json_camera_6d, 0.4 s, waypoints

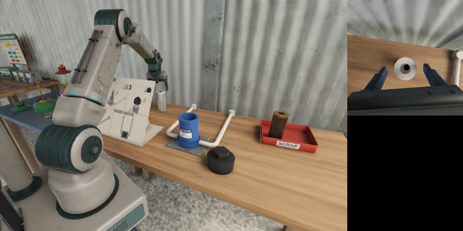R -85 -172 1052, 13 62 78, 97 8 -23, 83. Base. Camera 457, -4 -90 -44
{"arm": {"position": [-0.085, -0.172, 1.052], "rotation": [0.201, -0.784, 0.588, 0.971, 0.080, -0.227], "gripper": 0.083}, "base": [0.000, 0.000, 0.000]}

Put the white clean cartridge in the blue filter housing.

{"arm": {"position": [-0.083, -0.151, 1.066], "rotation": [0.201, -0.785, 0.586, 0.971, 0.079, -0.227], "gripper": 0.080}, "base": [0.000, 0.000, 0.000]}
